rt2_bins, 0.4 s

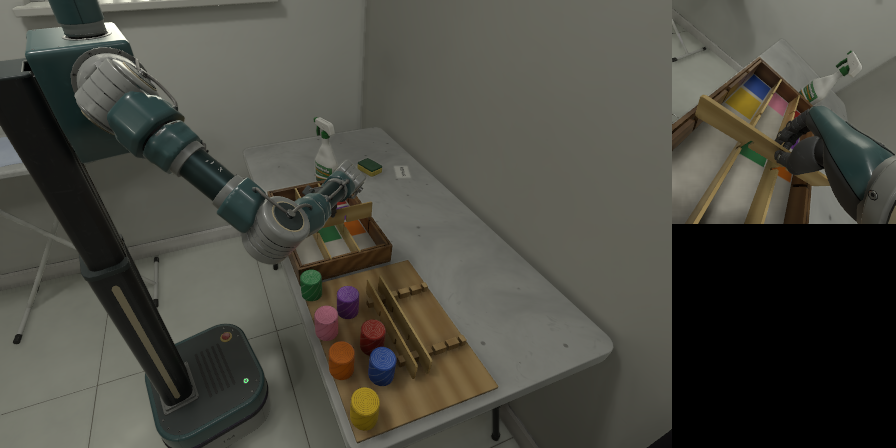R 508 -112 138, 7 6 -100, 20 98 7, 1, tips 14 38 124, 24 54 126, 6 54 125, -10 43 56, -22 41 51. Base. Camera 47 -879 815, 41 66 -63, 85 -53 0

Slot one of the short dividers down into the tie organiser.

0 125 129 119 128 126 126 255 128 128 128 128 128 128 128 128 128 128 128 128 128 128 128 128 128 128
